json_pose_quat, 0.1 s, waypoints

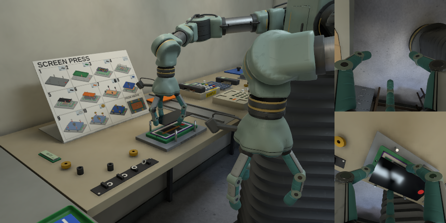R 515 49 879, 0 0 -100, -58 -81 0, 80, tips 0 -48 147, 42 24 147, -42 24 147. L 304 506 920, -1 1 -100, 20 -98 -1, 95, tips 0 55 146, 48 -28 146, -48 -27 147. Base. Camera 430 952 1229, 8 -94 -34, -100 -9 0
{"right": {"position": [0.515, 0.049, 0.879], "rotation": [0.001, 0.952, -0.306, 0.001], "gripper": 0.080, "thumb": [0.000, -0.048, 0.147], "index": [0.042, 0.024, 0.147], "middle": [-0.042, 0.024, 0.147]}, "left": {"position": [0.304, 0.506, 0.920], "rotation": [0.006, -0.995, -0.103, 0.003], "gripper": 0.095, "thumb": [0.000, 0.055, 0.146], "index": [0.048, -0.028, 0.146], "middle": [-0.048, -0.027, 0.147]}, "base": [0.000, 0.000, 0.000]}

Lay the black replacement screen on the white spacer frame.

{"right": {"position": [0.515, 0.049, 0.875], "rotation": [-0.001, 0.953, -0.304, 0.001], "gripper": 0.065, "thumb": [0.000, -0.047, 0.146], "index": [0.039, 0.023, 0.146], "middle": [-0.039, 0.022, 0.146]}, "left": {"rotation": [0.002, -0.995, -0.103, 0.000], "gripper": 0.094, "thumb": [0.000, 0.056, 0.146]}}
